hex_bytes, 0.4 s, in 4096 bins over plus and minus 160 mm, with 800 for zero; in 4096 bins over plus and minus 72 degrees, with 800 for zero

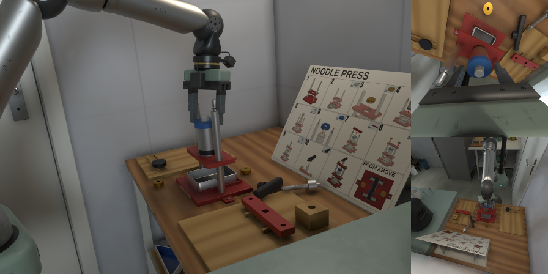R -19 212 848, -11 98 -14, 79 1 -61, 70. Base. Camera 395, -3 29 96, 100 10 0

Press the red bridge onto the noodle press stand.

7808C16747F282C73A5D4800800800
